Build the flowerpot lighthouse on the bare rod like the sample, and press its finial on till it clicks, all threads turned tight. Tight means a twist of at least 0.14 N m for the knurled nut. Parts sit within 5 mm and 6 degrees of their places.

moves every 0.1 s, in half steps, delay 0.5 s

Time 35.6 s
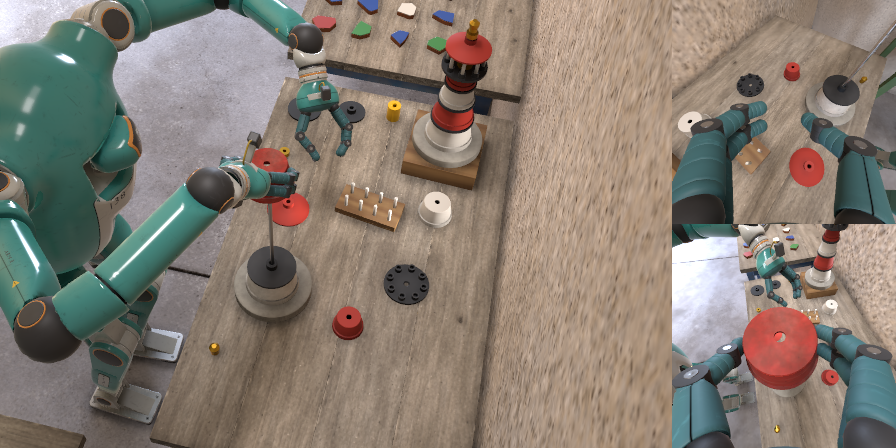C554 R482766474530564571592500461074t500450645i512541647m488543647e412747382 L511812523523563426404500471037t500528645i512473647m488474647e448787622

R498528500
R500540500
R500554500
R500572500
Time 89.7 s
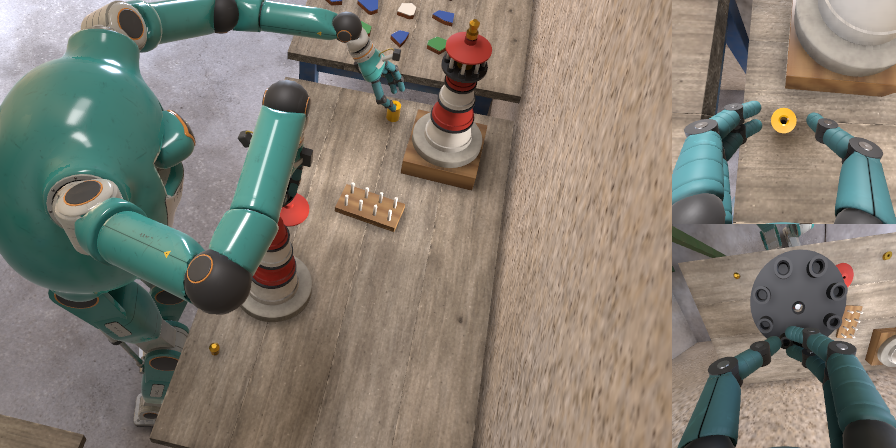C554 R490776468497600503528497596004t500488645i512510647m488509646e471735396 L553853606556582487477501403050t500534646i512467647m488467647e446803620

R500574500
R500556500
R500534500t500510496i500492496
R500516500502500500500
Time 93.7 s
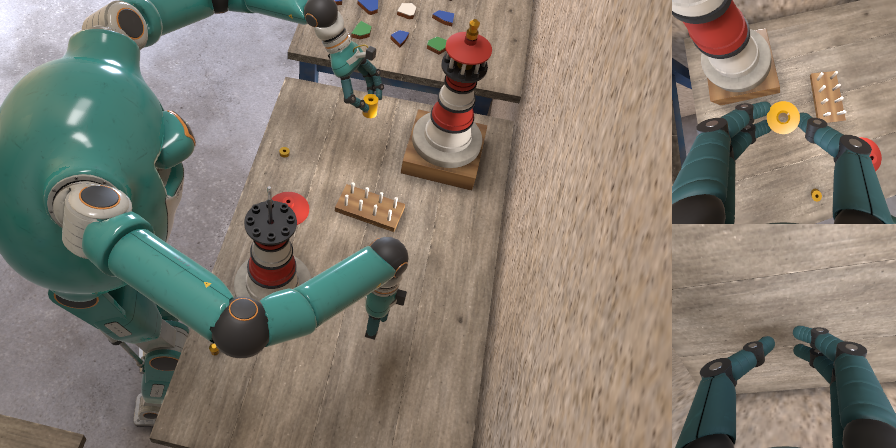C554 R536838439500600501528500596019t500481645i512518646m488518647e478764394 L532817565549582469446501416025t500521645i512478646m488479646e445792626

L458446419500520502500
L458448419500518500500
L458448419500518500500
L456446419500520500500
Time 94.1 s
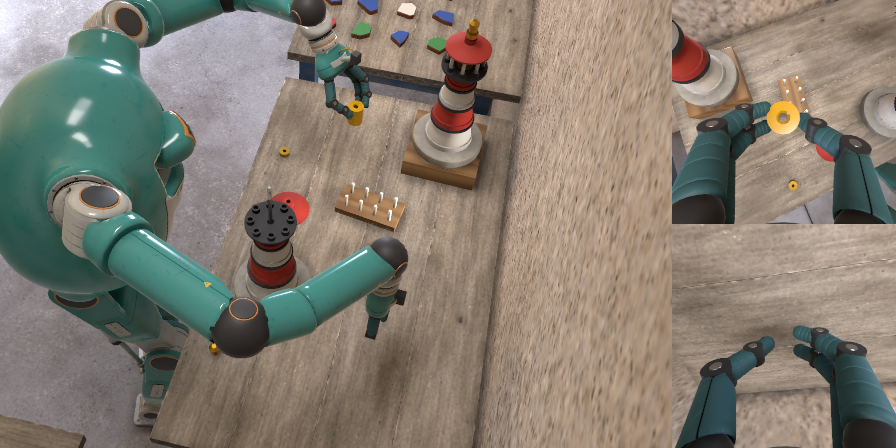C554 R536838439500600501528500596019t500481645i512518646m488518647e478764394 L521803545543582461433500426025t500521645i512478646m488479646e452789621

L458448419498520500500
L458450417498520500500
L456450417500520502500
L456450419500518500500
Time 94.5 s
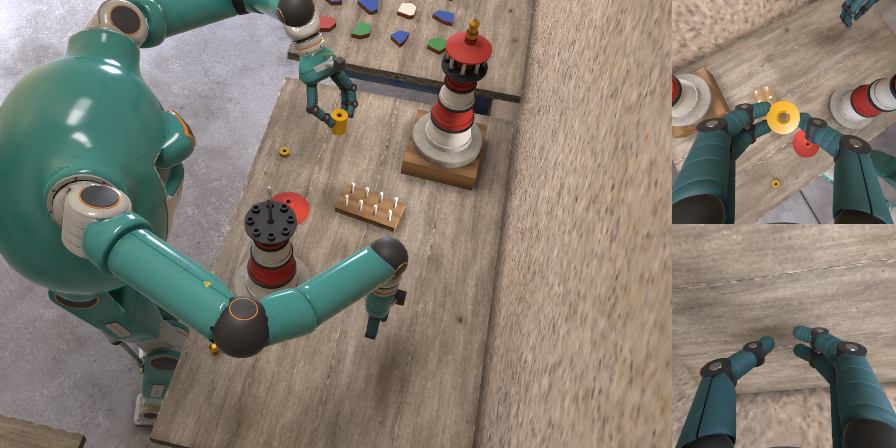C554 R536838439500600500528500596019t500481645i512518646m488518647e478764394 L513793530538582457424500435025t500521645i512478646m488479646e462783613

L456452417500518500500
L456452417500520500500
L457454415498520500500
L455458414498518502500e525466419
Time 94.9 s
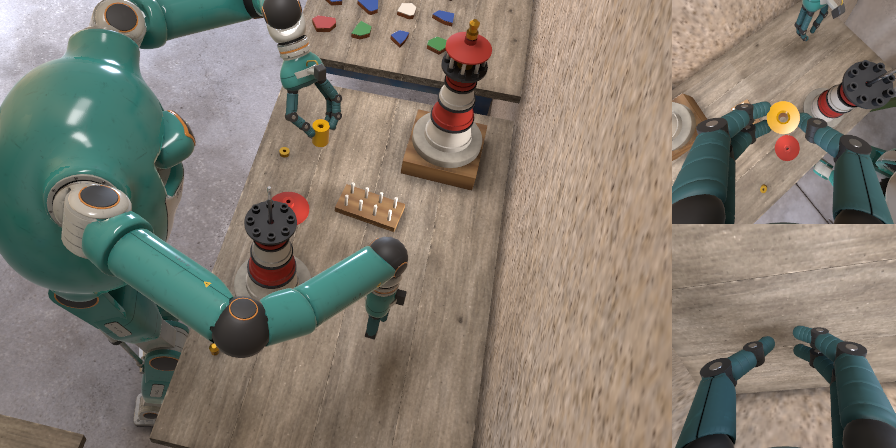C554 R536838439500600500528500596019t500481645i512518646m488518647e478764394 L503782512531582451415500447025t500521645i512478646m488479646e472776601

L454464416500518502500e519470418
L459474421500518500500
L468492439498512498500
L479512462498506500500
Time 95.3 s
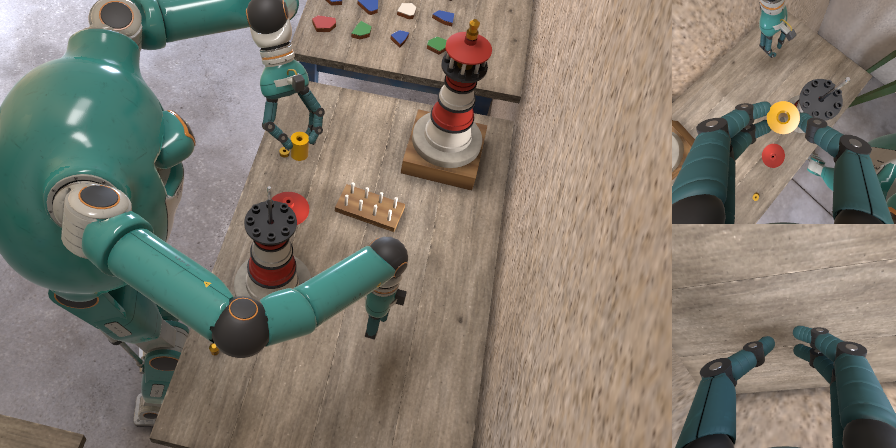C554 R536838439500600500528500596019t500481645i512518646m488518647e478764394 L493771493524582447409500460025t500521645i512478646m488479646e479766586

L489510482
hold
L500500500
hold
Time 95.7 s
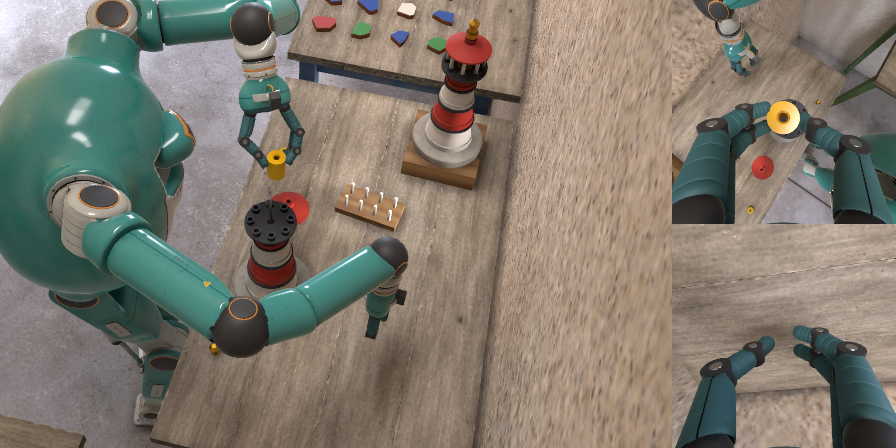C554 R536838439500600501528499596019t500481645i512518646m488518647e478764394 L484766477517582445404500471025t500521645i512478646m488479646e482761571

Rt500495500i500505500m500504500
Rm500505500 L500504502502500498500
L498508502505500497500
L498510502i500509497
L500512500
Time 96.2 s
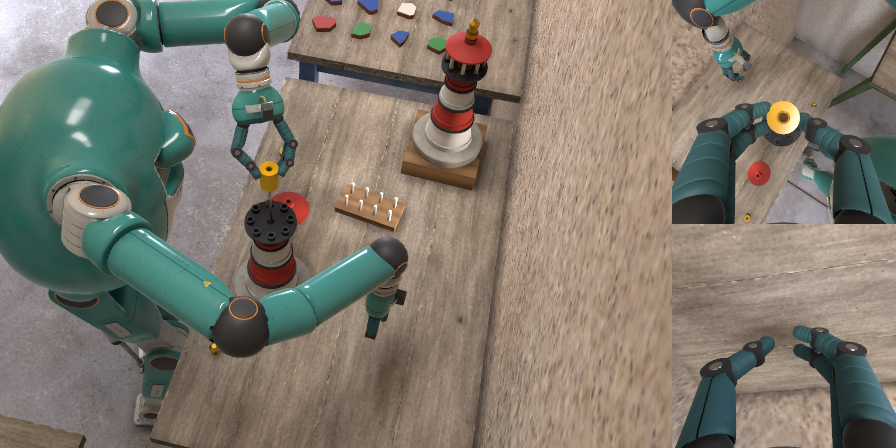C554 R536838439500600501528499596019t500481645i512518646m488518647e478764394 L483768474516582444404500472025t500521645i512478646m488479646e483762569

L502520500
L500528500
L500536500
L500540500
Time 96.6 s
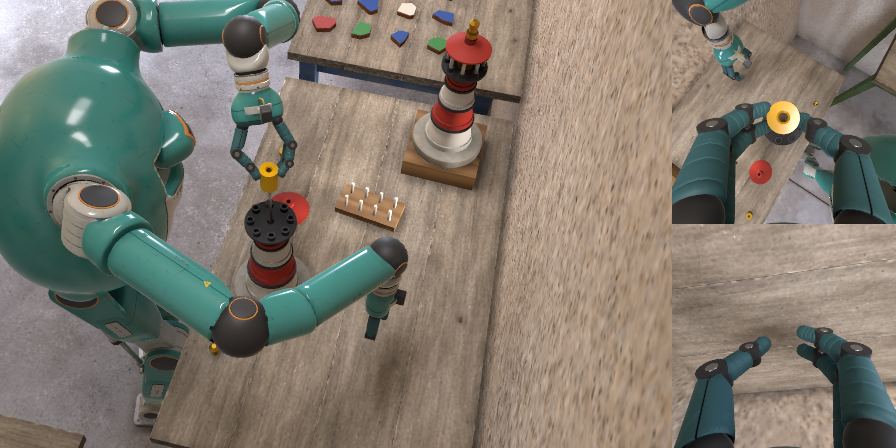C554 R536838439500600501528499596029t500476645i512522646m488523647e478764394 L482769474517582446404502472025t500521645i512478646m488479646e482762569

L500552500
L500566500
L500574500
L500570500
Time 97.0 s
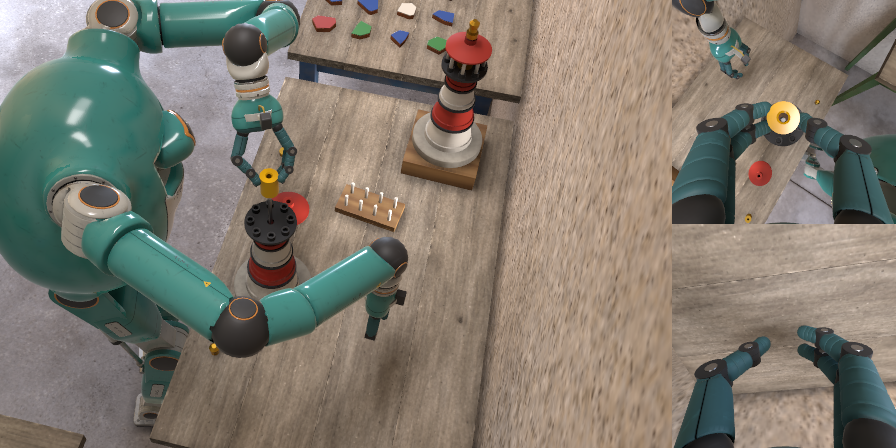C554 R536838439500600501528499596029t500476645i512523646m488523647e478764394 L483775474517582446404502472025t500521645i512479646m488479646e482766570

L500552500
L500534500
L500518500
hold
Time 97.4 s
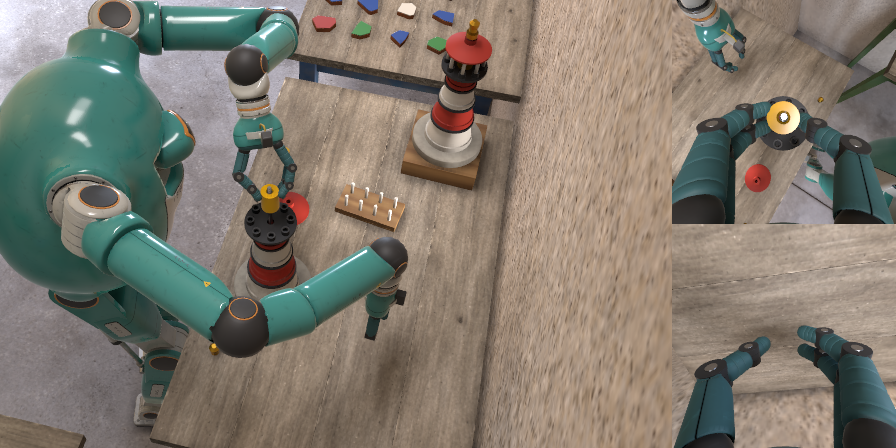C554 R536838439500600501528499596029t500476645i512523646m488523647e478764394 L483788474517582446404502472025t500521645i512479646m488479646e482774572

L500502500
hold
hold
L500502500t500493498i500507498m500505499
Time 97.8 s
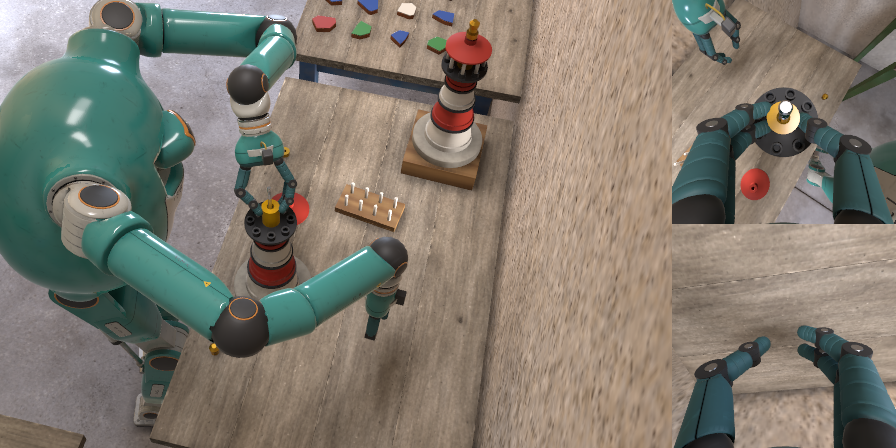C554 R536838439500600501528499596029t500476645i512523646m488523647e478764394 L483797474517582446404502472025t500521645i512479646m488479646e481780574

Lt500498500i500502500m500502500
Lt500501500i500499500m500499500
L500502502t500502500i500498500m500498500
L497494506t500503500i500497500m500496500
L496482511t500504500i500496500m500495500
L494464521t500506500i500495500m500494500e503484509
L491452529e502478513
L487444536
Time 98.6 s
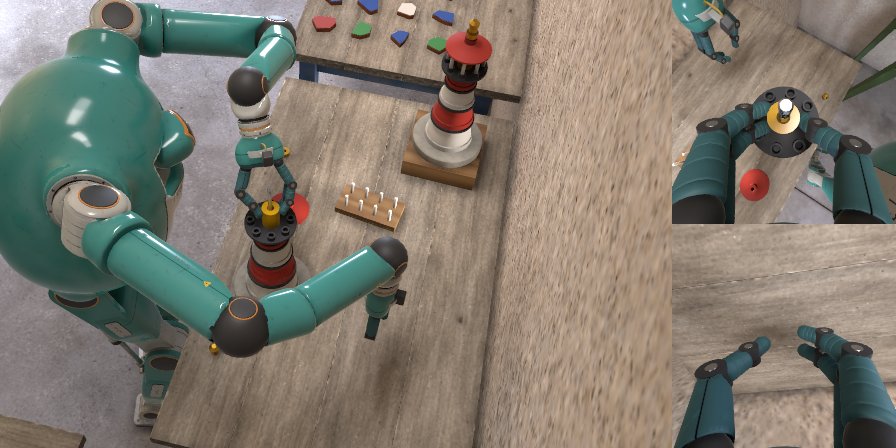C554 R536838439500600501528500596029t500476645i512523646m488523647e478764394 L483797474517582446404502472028t500523645i512477647m488479646e481780574

L488438543
L497450558
L509466573
L524494582
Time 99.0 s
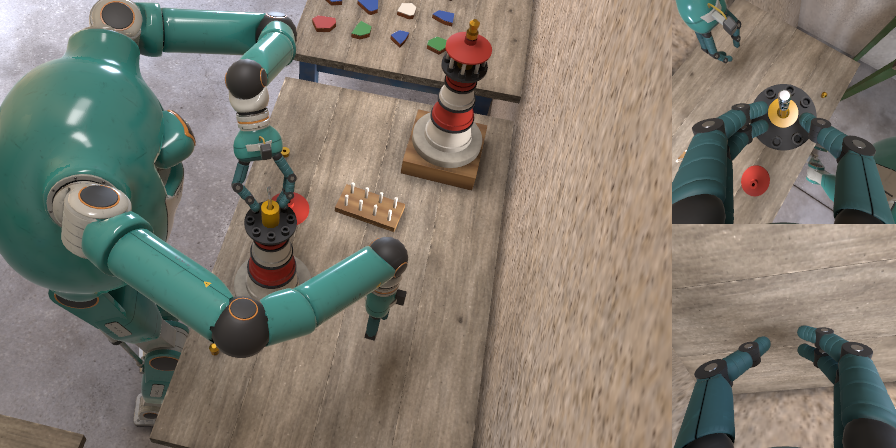C554 R536838439500600501528500596029t500476645i512523646m488523647e478765394 L482792478517582446404502472038t500528645i512473647m488473646e481777576

L534522583
L540538582
L543542579
L540542572
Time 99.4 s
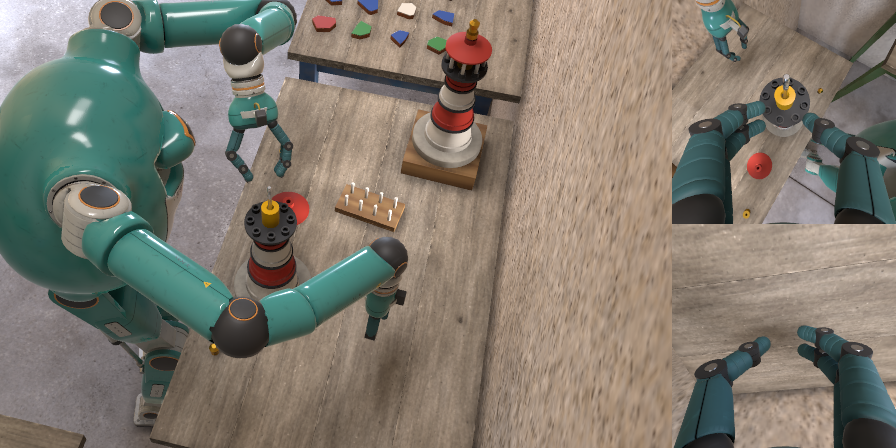C554 R536838439500600501528499596029t500476645i512523646m488523647e478764394 L480780489518582446404502472041t500530645i512472647m488472646e479772586

L536538568
L528528556
L521518542
L510510522
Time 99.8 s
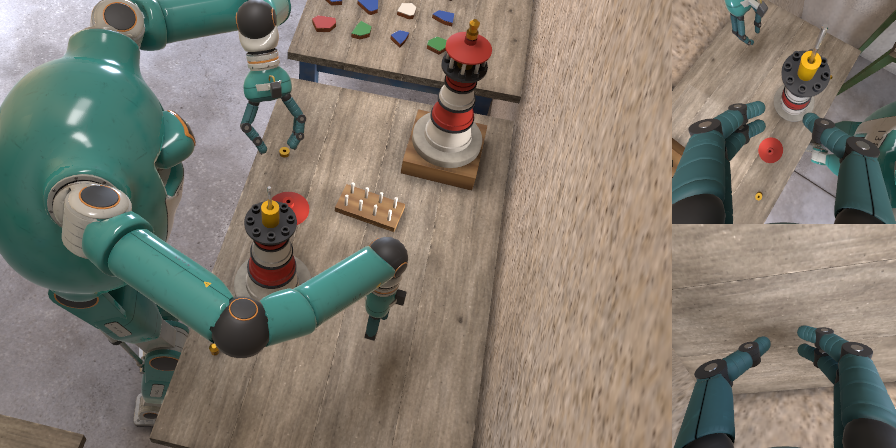C554 R536838439500600501528499596029t500476645i512523646m488523647e478764394 L488785507517582446404502472041t500530645i512472647m488471646e470780603

L503504507
hold
hold
B500502496
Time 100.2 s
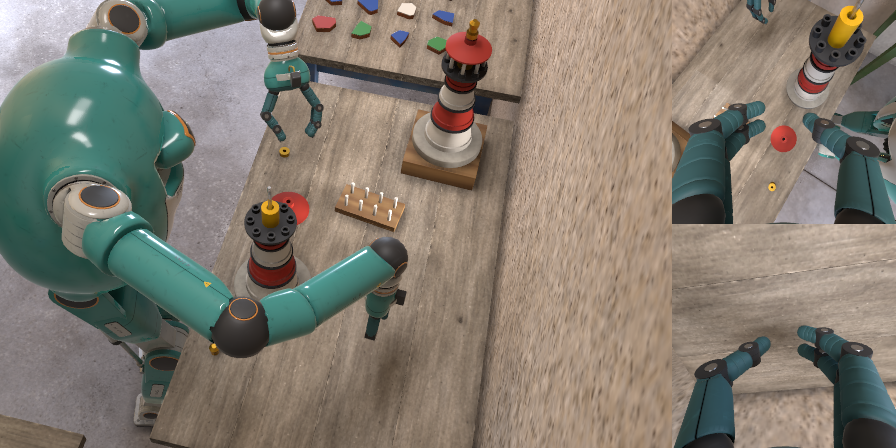C554 R536838439500600501528499596029t500476645i512523646m488523647e478764394 L495792521517582446404502472041t500530645i512471647m488471646e462785612

B501506483
B502512466
B503518450
B504523440
B505524436
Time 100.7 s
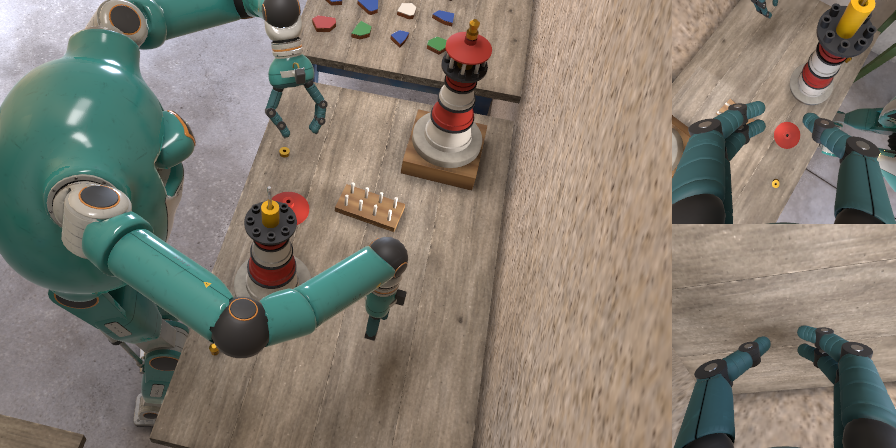C554 R536838439500600501528499596029t500476645i512523646m488523647e477764394 L496793522518582446404502472041t500530645i512471647m488471646e462785613

B505523439
B504520446
B503515458
B502509475
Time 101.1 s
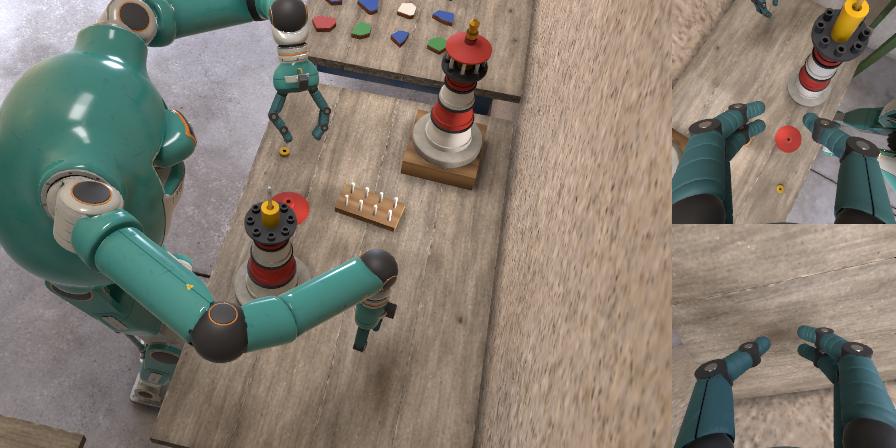C554 R529838429500600501539499592029t500476645i512523646m488523647e462764391 L498793517511582444402502483041t500530645i512471647m488471646e478785610

hold
hold
hold
hold
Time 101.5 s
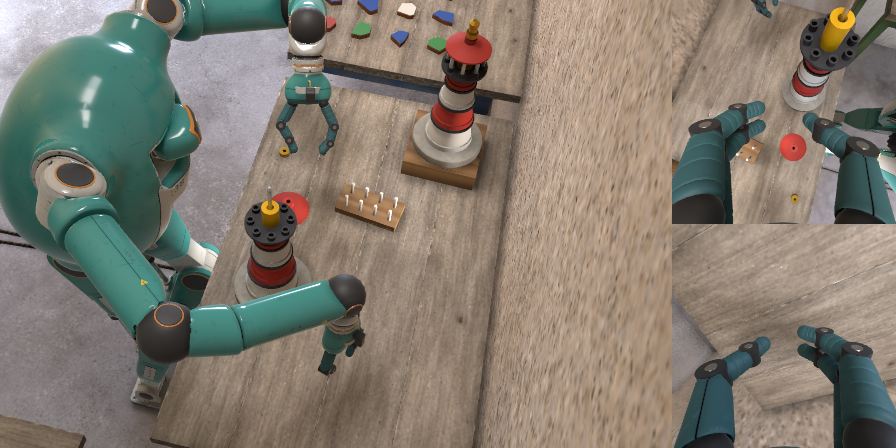C554 R515838417500600501555499584029t500476645i512523646m488523647e445764391 L501793509501582443400502500041t500530645i512471647m488471646e496785604

hold
hold
Le499476514
Le497446530
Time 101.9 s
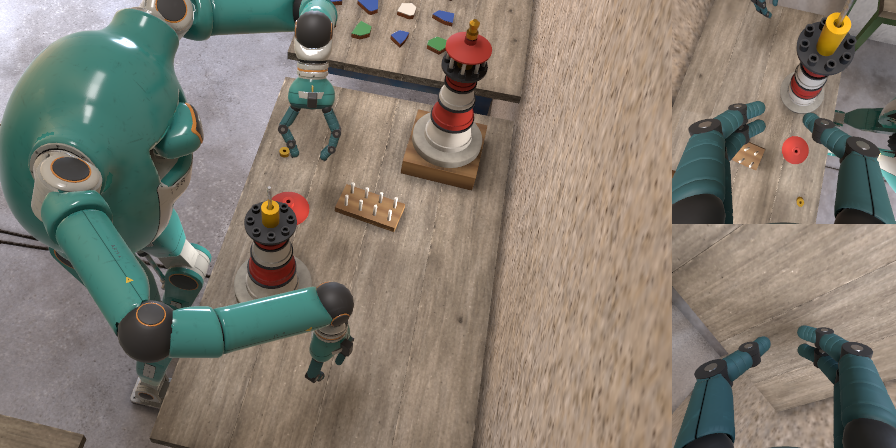C554 R513838415500600501557499582029t500476645i512523646m488523647e443764391 L501793507500582443400502503041t500530645i512471647m488471646e497785604

Le494432533
Le492430531
L500500500e491432527
Le490434523
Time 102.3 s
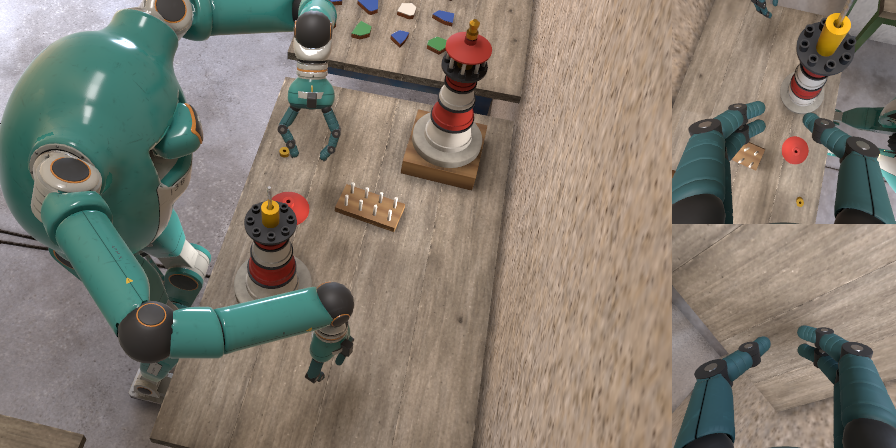C554 R513838415500600501557500582029t500476645i512523646m488523647e443764391 L501793507500582443400502503041t500530645i512471647m488471646e497783605

Le489434518
Le487438514
Le486440510
L500498500e484440507
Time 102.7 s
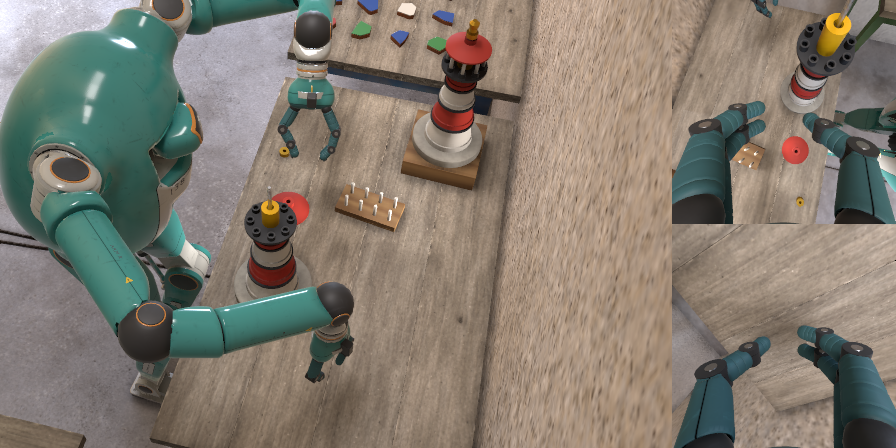C554 R513838415500600501557500582029t500476645i512523646m488523647e443765391 L501793507500582443400502503041t500530645i512471647m488471646e496769612

Le487450504
Le491468503
hold
hold
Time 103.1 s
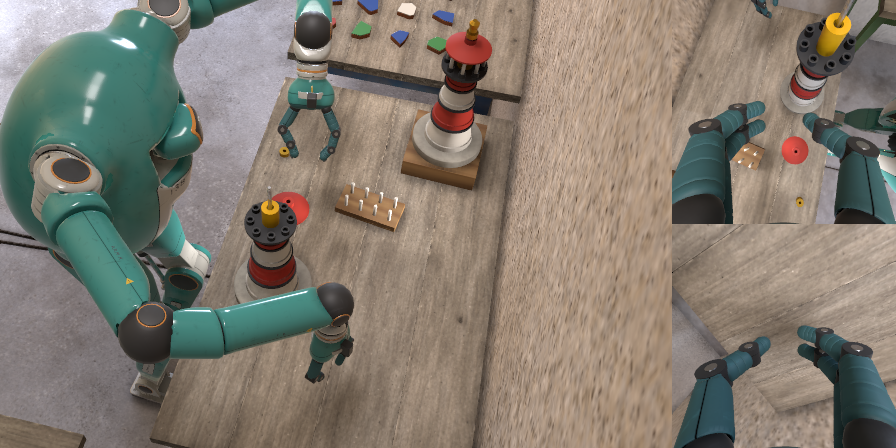C554 R513838415500600501557499582029t500476645i512523646m488523647e443764391 L501793507500582443400502503041t500530645i512471647m488471646e493755615

hold
L502502500i500501500m500501500
L511518506502494500500t500491500i500509500m500509500
L524536513508488499500t500489500i500512500m500512500
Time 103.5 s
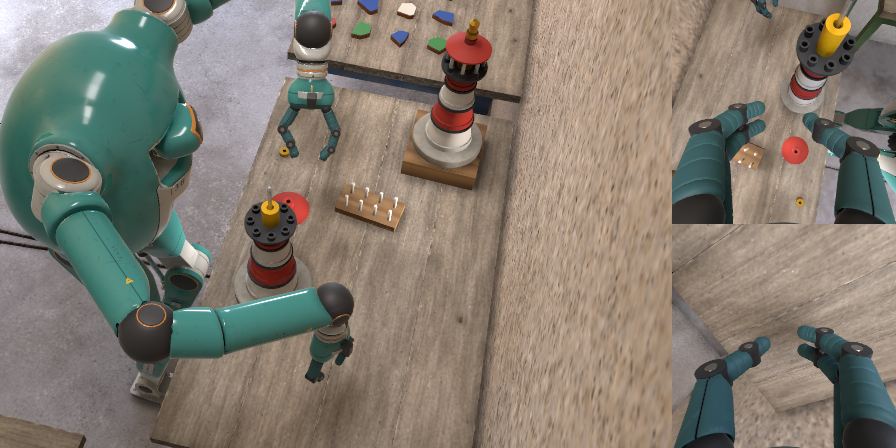C554 R513838415500600501557500582029t500476645i512523646m488523647e443764391 L501793507500582443400502503041t500530645i512471647m488471646e491747615

L540550517514480501500t500499500i500502500m500501500
L552558518516474501500t500492498i500507498m500507498
L558562517518470501500t500499500i500502500m500501500
L560560519520470502500t500489497i500508498m500509498e515504474
L557562525520470502500t500485494i500512496m500512496
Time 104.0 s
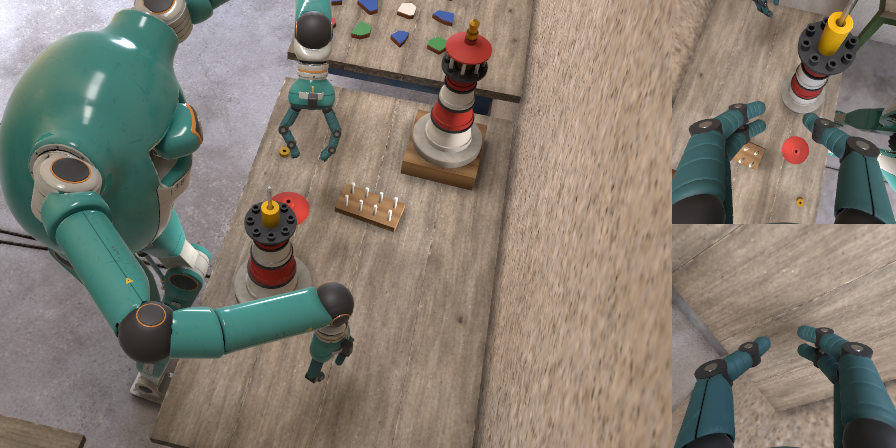C554 R513838415500600501557499582029t500476645i512523646m488523647e443764391 L504797509502584446400502499029t500524645i512477647m488477647e491749615

L552562530520472504500t500500501i500501500m500500501
L542568536517472505500t500496499i500504499m500503499
L537566541517470505500t500508504i500494503m500495503
L526566545519470506500
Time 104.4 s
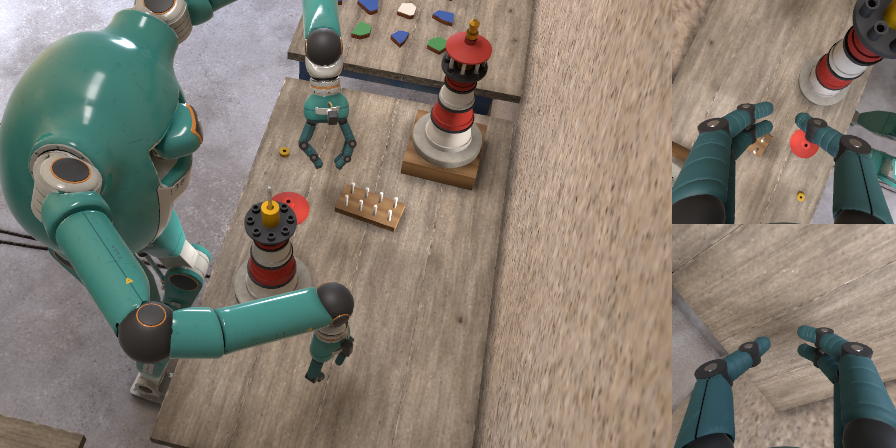C554 R513838415500600501557500582029t500476645i512523646m488523647e443764391 L514809512510590457402502481021t500520645i512482646m488481646e494751611

L515568550519470508500
L507568552517472507500
L498568555517472509500m500499500
L491568551517472509500
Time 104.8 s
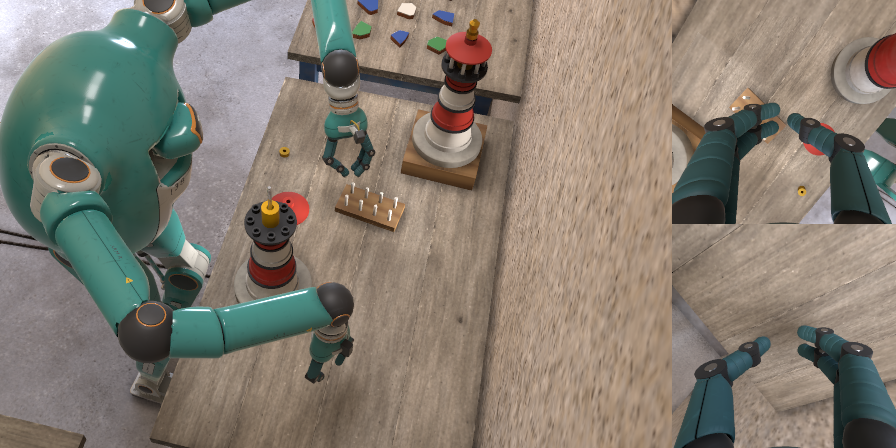C554 R513838415500600501557500582029t500476645i512523646m488523647e443764391 L525823520515595472408503461009t500513643i512487645m488486645e497755607

L488568545514472511500e505520495
L490558531511478508500
L495546517507486505500
L497526506
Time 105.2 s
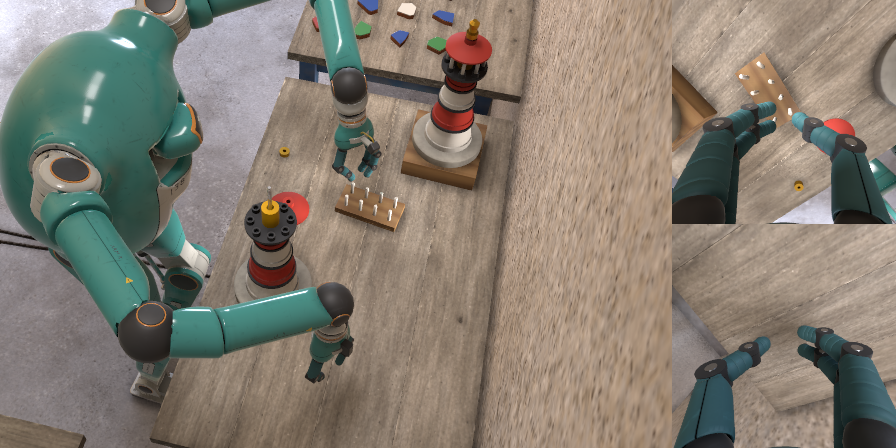C554 R513838415500600501557499582029t500476645i512523646m488523647e443764391 L528838531513598489419504442017t500518645i512483647m488484647e498760607

hold
L500500500500500500500
hold
Lt500497500i500503500m500503500
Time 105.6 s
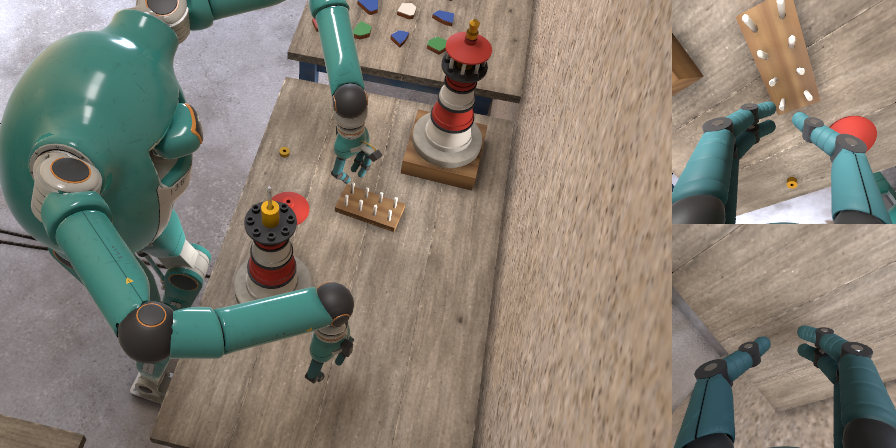C554 R513838415500600501557500582029t500476645i512523646m488523647e443764391 L526851540508600500430505429018t500518645i512483647m488483647e499765605

L502512500t500498500i500502500m500502500
L502524500t500497500i500503500m500503500
L502524502i500502499
L502516500
L500508500t500499500m500501500
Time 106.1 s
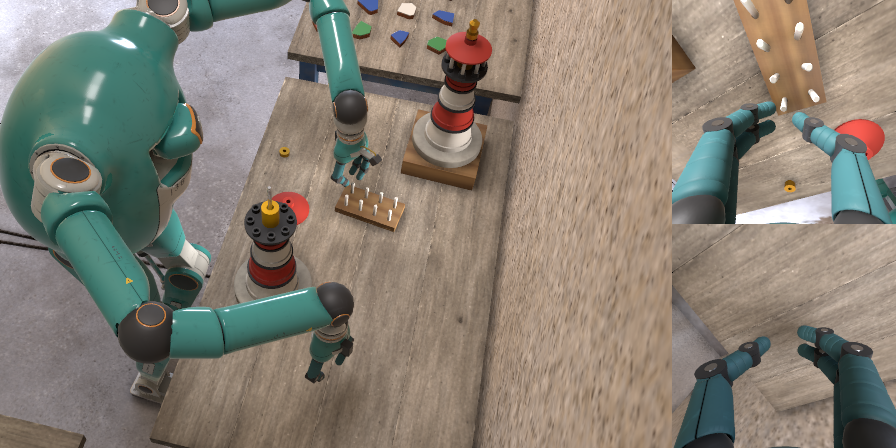C554 R513838415500600501557499582029t500476645i512523646m488523647e443764391 L525854540507600501431505428018t500518645i512483647m488483647e499766605

Li500501500m500501499
Li500500501m500501500
L500500500m500500501
Lm500499500
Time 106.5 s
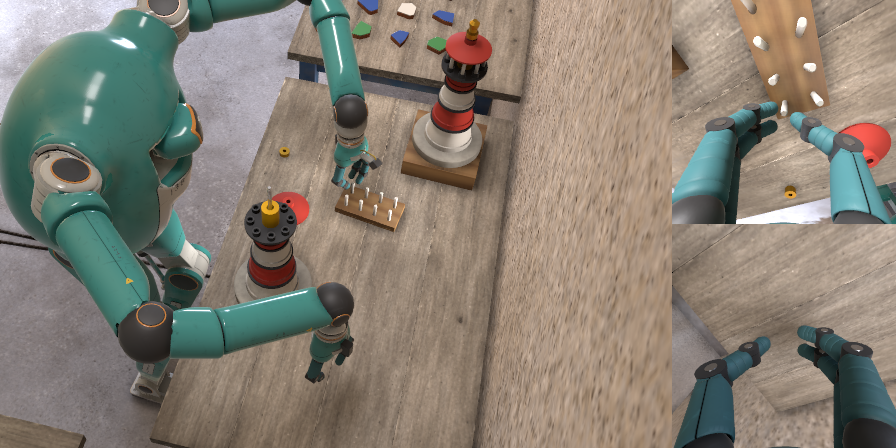C554 R513838415500600501557500582029t500476645i512523646m488523647e443764391 L526858541507600501431505428012t500515645i512486646m488486647e499768604

hold
L500500500502500500500t500497500i500504500m500505500
Lt500496500i500505500m500504500
L500502498500500498500t500496500i500505500m500504500
Lt500496500i500506500m500505500
L500500500t500496500i500506500m500505500
L500496502t500501500i500500499m500505500
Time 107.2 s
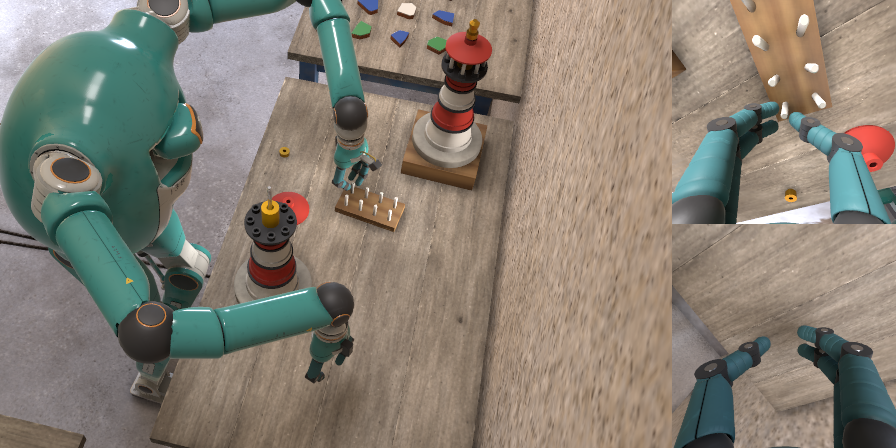C554 R513838415500600501557499582029t500476645i512523646m488523647e443764391 L526859541507600501431505428011t500514645i512487647m488486646e499768604

L500492500t500498499i500503498m500500499
L500482500m500499499
L500470500t500496499i500504499m500500499
L500454500
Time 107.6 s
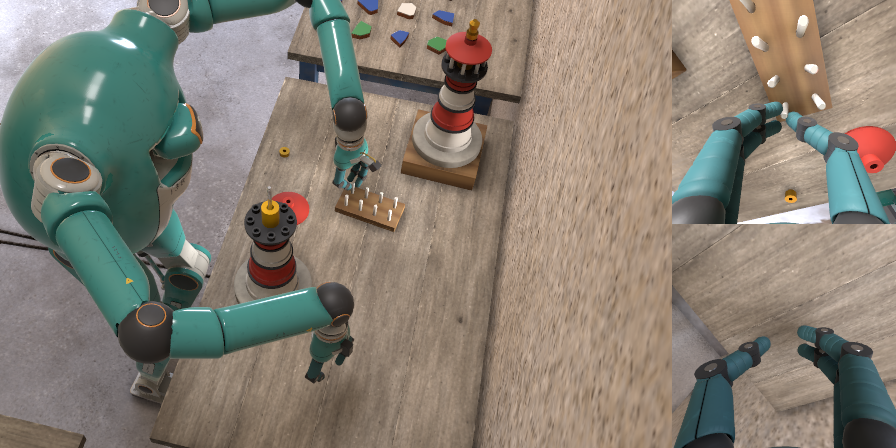C554 R513838415500600501557499582029t500476645i512523646m488523647e443764391 L526859540508600502431506428002t500510645i512491647m488492647e499768604

L498442498
L494434487502492500500
L487430473502486500500
L477426457500482502500
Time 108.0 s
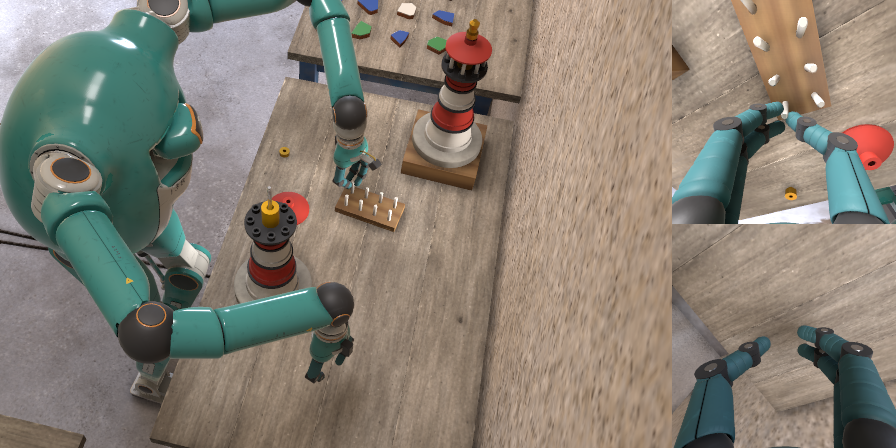C554 R513838415500600501557500582029t500476645i512523646m488523647e443764391 L526856540508600502431506428001t500510645i512491647m488494646e499766605

L473426446500480502500e508460465
L468428439500478500500
L467430437500478500500
L465432435500480500500
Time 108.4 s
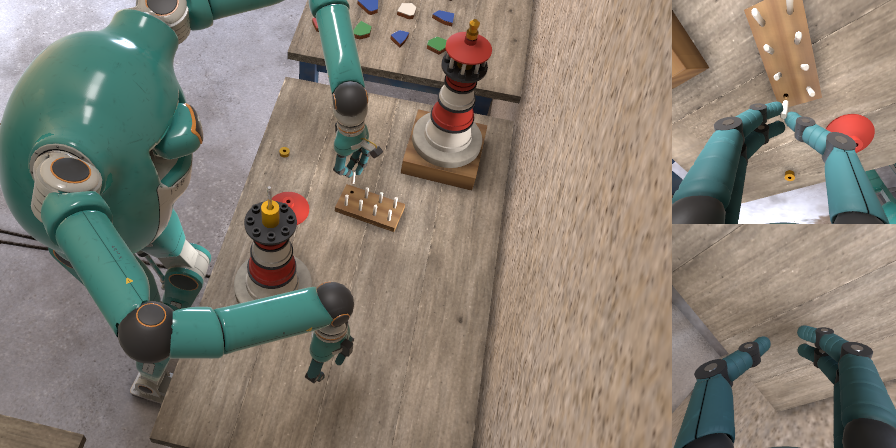C554 R513838415500600501557500582029t500476645i512523646m488523647e443764391 L525843539508600502434507425000t500509645i512491647m488494646e499759605

L467434433500480500500
L465436433500478500500
L464436430500478502500
L464438430500482502500
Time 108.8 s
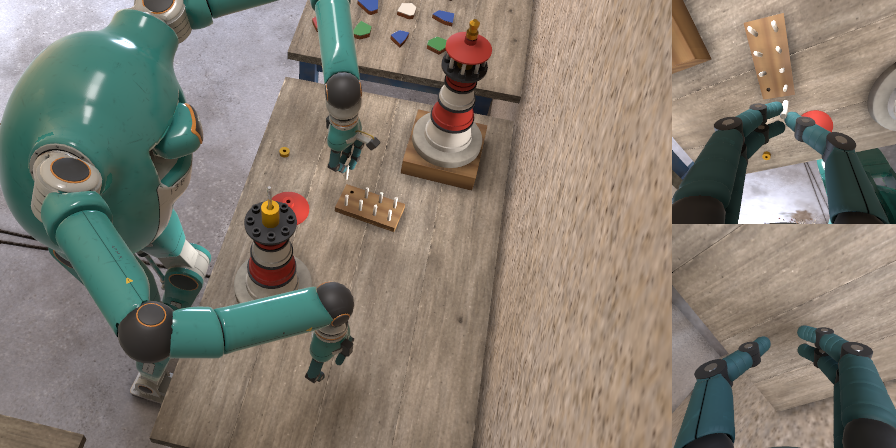C554 R513838415500600501557500582029t500476645i512523646m488523647e443764391 L519827527507600503446506416000t500509645i512491647m488494646e501751596

L464440430500486500500e493460430
L464442430
L462442428500498500500
L463446426
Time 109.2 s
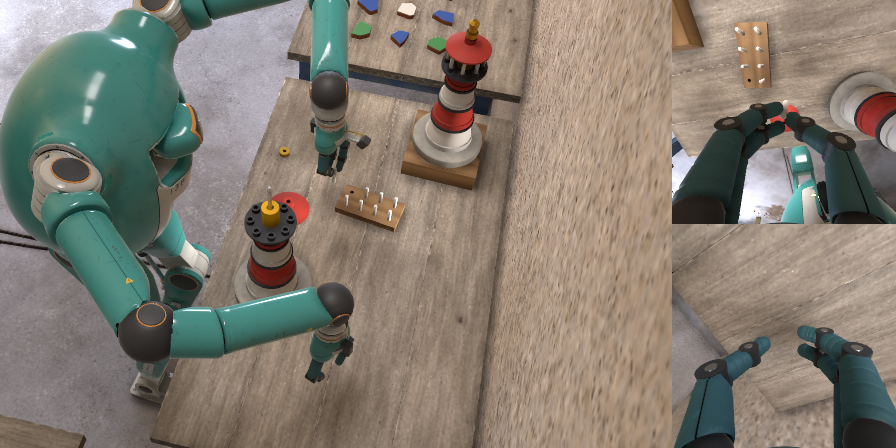C554 R513838415500600501557500582029t500476645i512523646m488523647e443764391 L511812512507600504461506408000t500509645i512491647m488494646e502744583

L461448424
L461458426
L464472430
L473496448
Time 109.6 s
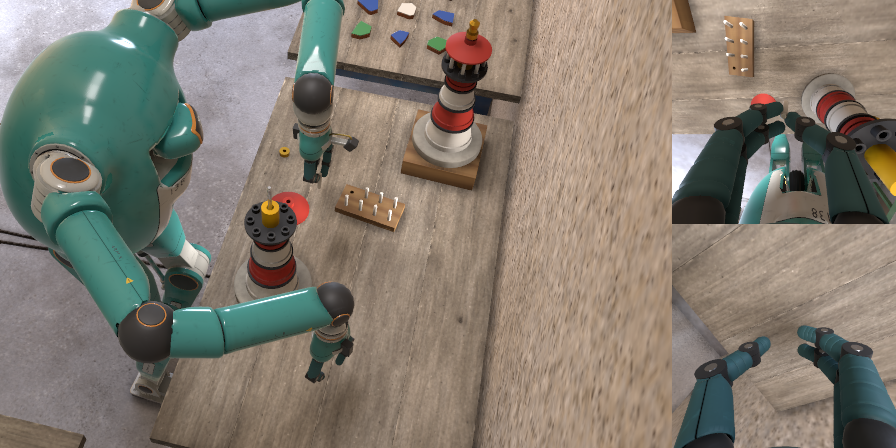C554 R513838415500600501557500582029t500476645i512523646m488523647e443764391 L503799497506600505468506405000t500509645i512491647m488494646e500737567

L485516469
L494516487
hold
hold
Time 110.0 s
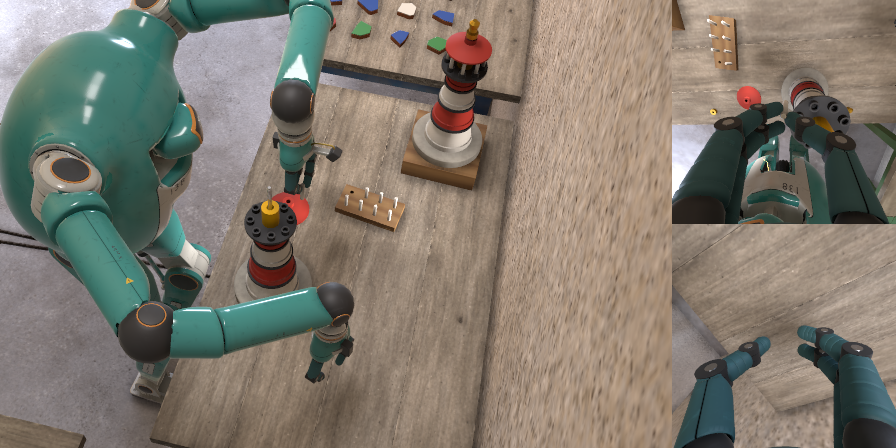C554 R513838415500600501557500582029t500476645i512523646m488523647e443764391 L494789481506600505468507405000t500509645i512491648m488494646e495732551

L500506500
L498510500498500498500
L498512500
L500512502
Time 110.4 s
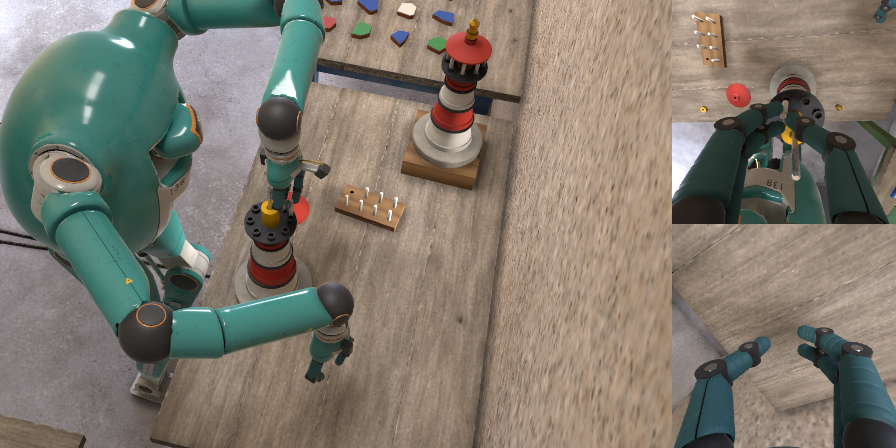C554 R513838415500600501557500582029t500476645i512523646m488523647e443764391 L491791475506600505469507405000t500509645i512491648m488494646e494733547

L500514500
L500512500
L500508500
hold
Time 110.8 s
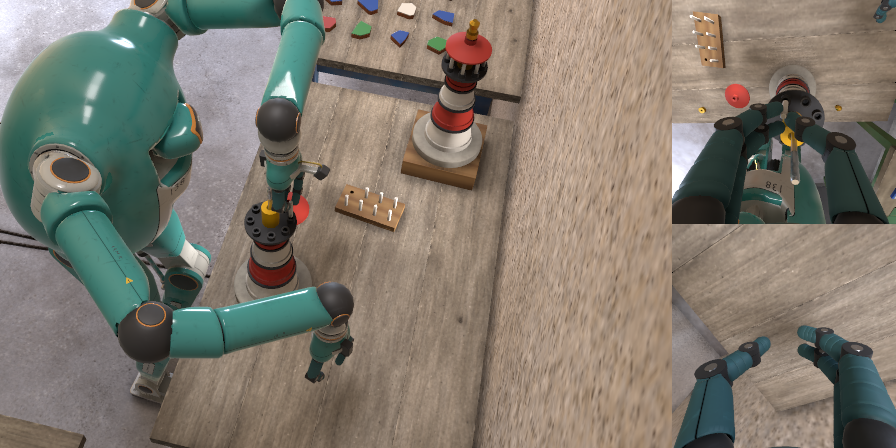C554 R513838415500600501557499582029t500476645i512523646m488523647e443764391 L491792475507600504468506405000t500509645i512491648m488494646e494734547

hold
hold
L500502500t500499499i500502499
Lt500501500i500501500
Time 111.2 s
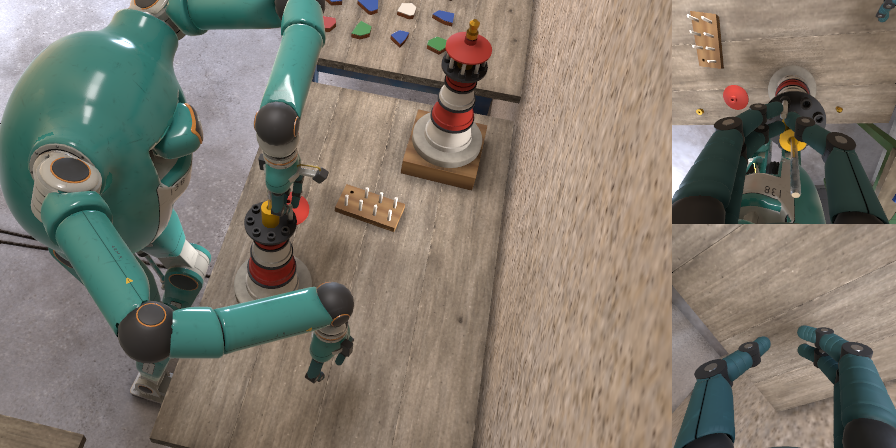C554 R513838415500600501557499582029t500476645i512523646m488523647e443764391 L491795475507600504468506405000t500509645i512491648m488494646e495735547

L500502500t500502500i500498500m500498500
L500500500t500503500i500497500m500497500
L500488500t500504500i500496500m500495500
L500474500t500507500i500492500m500491501
L500460500i500494499
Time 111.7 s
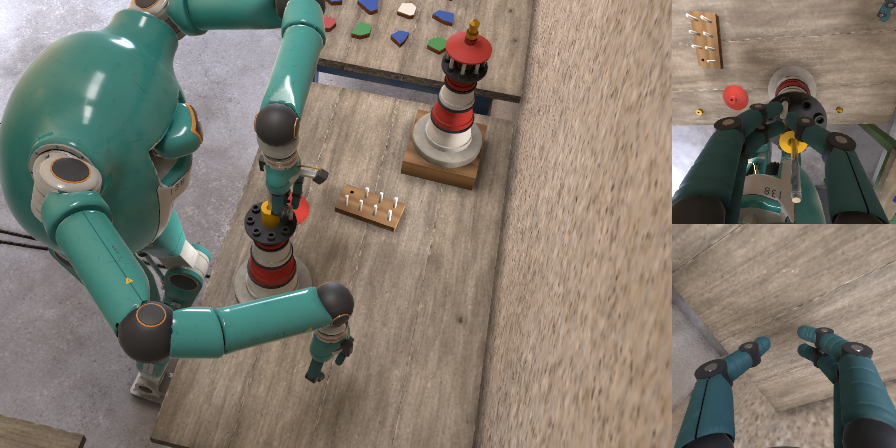C554 R513838415500600501557499582029t500476645i512523646m488523647e443764391 L491795475507600504469506405000t500510645i512491648m488494646e495735547

L502452502m500494501
L511452518
L521460538500498500500m500498500
L533486563
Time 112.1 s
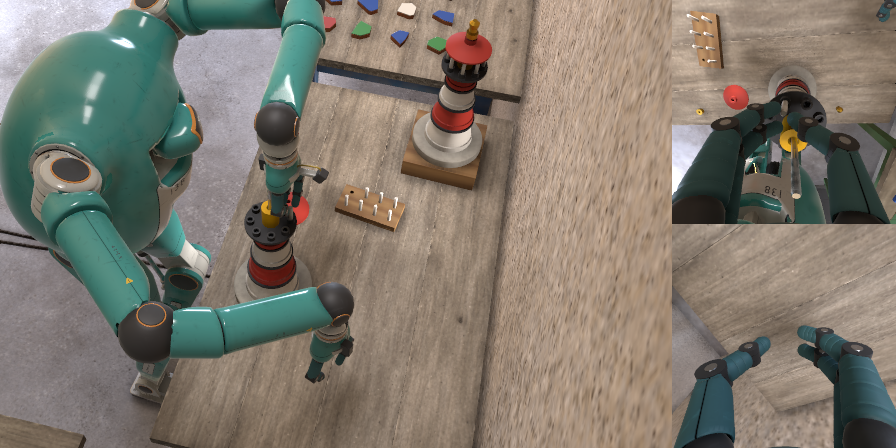C554 R513838415500600501557499582029t500476645i512523646m488523647e443764391 L491793475507600504469506405009t500514646i512487648m488490646e494734547

L543516579500498500500e520504579
L546542584
L545556579502498500500
L540568572502496502500
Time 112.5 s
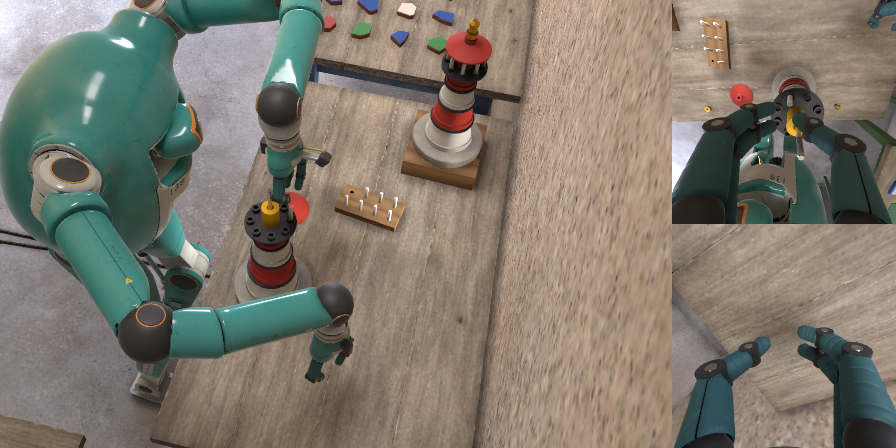C554 R513838415500600501557499582029t500476645i512523646m488523647e443764391 L493783479507600504469506405018t500518646i512483647m488484647e494730551

L537572566i500501500
L535576563500498500500
L532580561500498500500
L530582556500496500500
